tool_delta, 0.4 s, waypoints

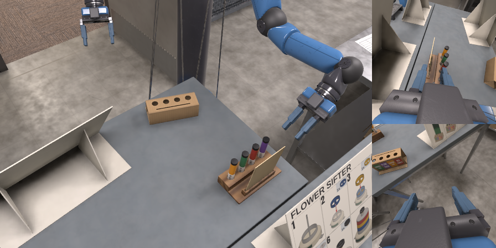R -307 811 1044, 11 70 -70, -99 0 -16, 88. L 322 758 593, -64 58 -51, -63 -1 77, 36. Base. Camera 1853, 2 78 63, 100 -2 0

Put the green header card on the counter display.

R500500500501500499500 L496487498501499500500 B500500500
